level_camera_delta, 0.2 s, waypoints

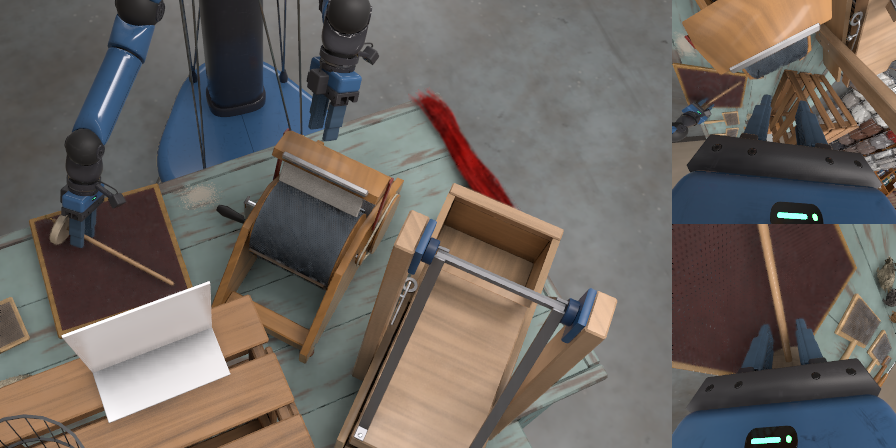R -429 1634 794, -12 87 -49, -30 -50 -81, 34. L 75 1243 841, -13 86 -49, 54 -35 -76, 36. Camera 2336, 7 89 46, 100 -8 0

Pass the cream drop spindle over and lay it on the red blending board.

R501488506
